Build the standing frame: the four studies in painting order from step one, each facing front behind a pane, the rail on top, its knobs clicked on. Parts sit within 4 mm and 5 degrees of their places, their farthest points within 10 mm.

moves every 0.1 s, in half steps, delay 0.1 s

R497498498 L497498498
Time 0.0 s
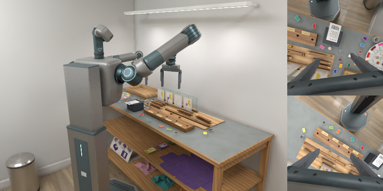C517 R545624690500600500414500550128e566522614 L484641788500600500414500550128e401588777

R497494498 L497494498
R497482498e500484507 L497482498e504484498
R497464501e500466507 L498464499e504466498
R497444501e500450507 L498444499e506450499
R496432499e499442504 L497432498e506442499
R497430498e499440504 L497430498e506440499
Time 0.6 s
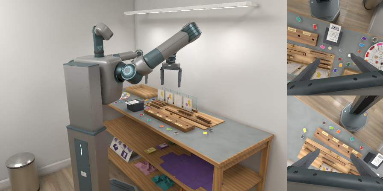C517 R546620690500600500414500550128e566518614 L484637788500600500414500550128e401584777

R497432498e499440504 L496434499e504440498
R498438499e500442507 L497438501e504442498
R498440499e500444507 L497440501e504442498
R497442501e502446508 L498444499e504446498
R496446499e502446508 L497448498e504448498
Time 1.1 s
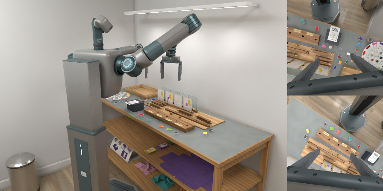C517 R546607690500600500414500550128e565506613 L484624788500600500414500550128e401572777

R496458499e504452512 L497458498e503456499
R497474498
hold
hold
hold
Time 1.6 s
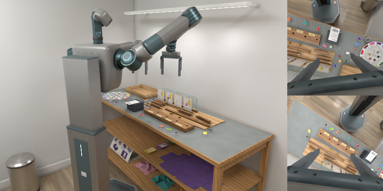C517 R545600690500600500414500550128e566498614 L484617788500600500414500550128e401564777

hold
hold
hold
B500497497
B499490489
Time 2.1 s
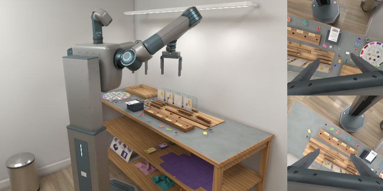C517 R546600690500600500414500550128e566498614 L484617788500600500414500550128e401564777

B498480477
B496470465
B495460454
B493451445
B492444437
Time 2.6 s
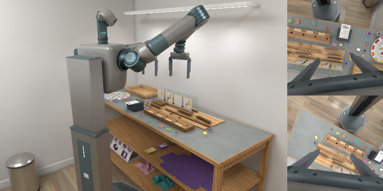C517 R562600667500600500420500560128e573498593 L512617771500600499420500560128e424564771

B491439431
B490436426
B489434423
B489433421
B489433422
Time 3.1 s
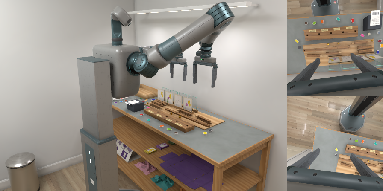C517 R592600606500600500438500578128e583498534 L570617719500600500438500578128e482564744

B490435425
B491439430
B492445436
B493452444
B494460454
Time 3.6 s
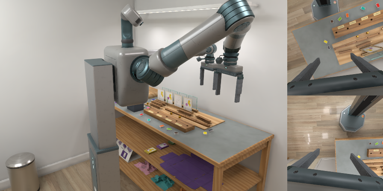C517 R604600540499600501459499591128e577498472 L611617656499600500459499591128e533564701

B496469465
B498479476
B499490487
hold
hold
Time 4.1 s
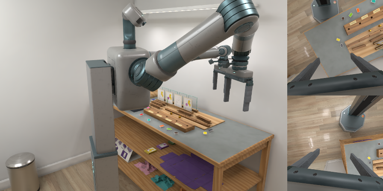C517 R604600515500600501468499595128e569498446 L622617629499600501468499595128e552564678

hold
hold
hold
hold
hold
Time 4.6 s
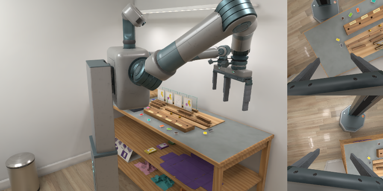C517 R604600516500600500468499595128e569498446 L622617630500600500468500595128e552564678

hold
hold
E503500
E519499
E545497
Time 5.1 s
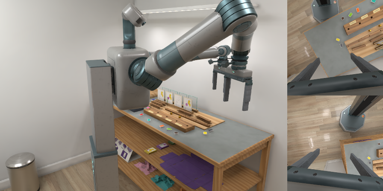C517 R604600517500600500468500595128e569498446 L622617631500600500468500595128e552564677

E578495
E610493
E637492
E654491
E662490
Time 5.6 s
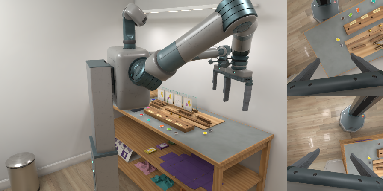C517 R604600516500600500468500595128e569498446 L622617630500600500468500595128e552564677

E659490
E646491
E624492
E593494
E558496
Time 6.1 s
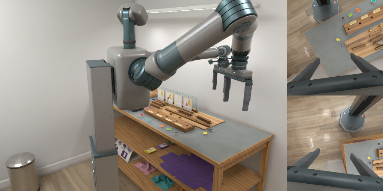C517 R604600516500600500468500595128e569498446 L622617630500600500468500595128e552564677

hold
hold
hold
hold
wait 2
R500498479 L495514512500506500500
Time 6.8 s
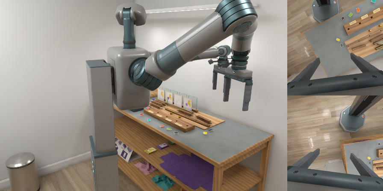C517 R604600516500600500468500595128e569498446 L622617630500600500468500595128e552564677

R505498455 L494530527500514500500
R512498417 L492556547500526500500
R515498386 L490574562500538500500
R519498366 L488586569500546500500
R520498356 L488588569500550500460
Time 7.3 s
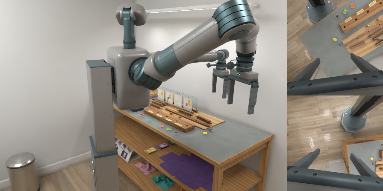C517 R606600504500600501468499595128e564503437 L621626637499600500482500598128e550567681

R521498353497500499500 L490584568499552498460
R518498358 L491580566499552498460
R515498380 L491578564499552498460
R511498408 L490574562500552500461
R505498444 L490574562500552500500e478524517
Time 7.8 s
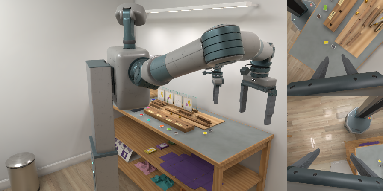C517 R610600477500600501468499595128e551519417 L620642650500600500517500599044e543576687

L491572559500552500500
R499496490 L490574562501552497500
L489572560501552497500
L492574561501554497500
L492574561500554500500
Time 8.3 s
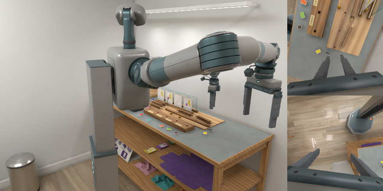C517 R611600472500600500468500595128e549524414 L619657661500600500550500586044e539581690

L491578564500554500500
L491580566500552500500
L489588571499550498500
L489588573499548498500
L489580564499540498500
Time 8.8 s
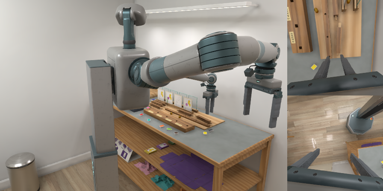C517 R611600471500600500468500595128e548524414 L617673674500600499577501563044e536588691

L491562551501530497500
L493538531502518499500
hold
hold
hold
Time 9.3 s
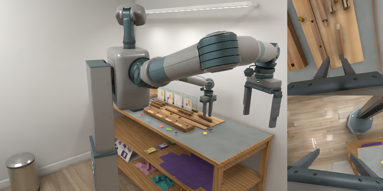C517 R611600472500600500468500595128e549524414 L616683682500600500587500550044e534593691

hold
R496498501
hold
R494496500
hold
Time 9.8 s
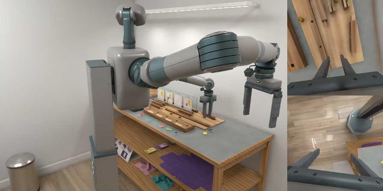C517 R611600472500600500468500595128e549524414 L616683682500600500587500550044e534593690

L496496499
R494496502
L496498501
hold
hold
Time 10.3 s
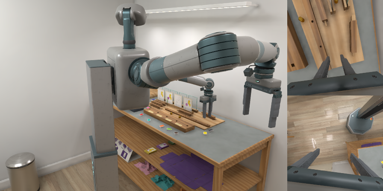C517 R611600471500600500468500595128e548524413 L616683682500600500587500550044e534593691

hold
L515498508503502495500
L537498518505504488500e520494483
L568498531510508478500
L588498540514512472473
L588498540514512472500
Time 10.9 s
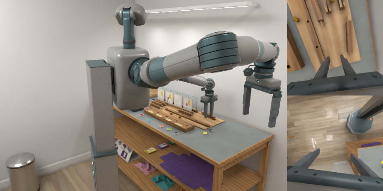C517 R611599472500600500468500595128e548524413 L621683684504600502588495548044e536592689

L575498531512510477500
L546496521508504485500
L524496511
L506496506503500495500
hold
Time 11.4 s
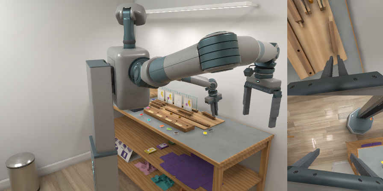C517 R611600471500600500468500595128e548524413 L634683690518598508588480542017e540593684

hold
hold
hold
hold
L500514500
L503528501
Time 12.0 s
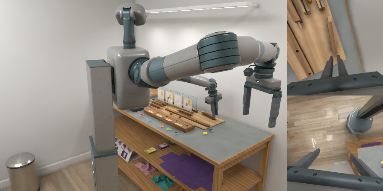C517 R611600472500600500468500595128e548524413 L635683690519598509588479542017e540593685

L505540503
L505544503
L505540503
L503532503
L501520502
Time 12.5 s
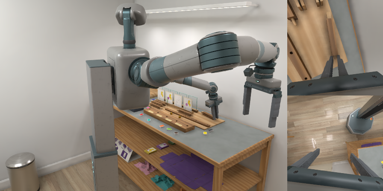C517 R611600472500600500468500595128e548524413 L636691690519598509588479542017e542597680

hold
hold
L498500501500500500483
hold
hold
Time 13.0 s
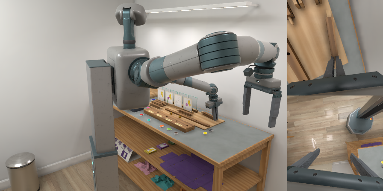C517 R611599472500600500468500595128e548524413 L637693691519598509588479542007e543598677

hold
L496496499
L496476499
L494450500
L485414498499500498500e477454555
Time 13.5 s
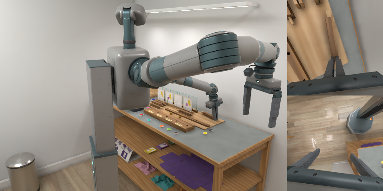C517 R611600472500600500468500595128e548524413 L637692691519598509588479542007e543598677

L474390496499498496500
L463394495496490487500
L455412491492480475500
L448428489489472466500
L443436486487470460500
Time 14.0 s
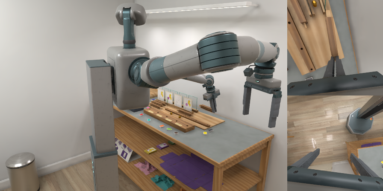C517 R611600471500600500468500595128e548524413 L632674690526596509583473548007e533589693

L441438485487468460500
L441440485487468460500
L443442486487468460500
R497498499 L446444488489468459500
L448446489489468457500
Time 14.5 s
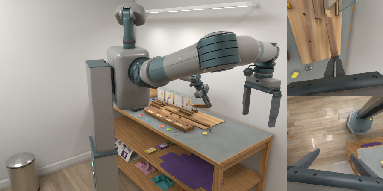C517 R610599472500600500468500595128e548524413 L621663687549586511561457566007e511589709

L451446490489468457500
L451448492489468457500
L451450492489468457500
L451454492489468459500e432528511
L451456492489468459500e439532505
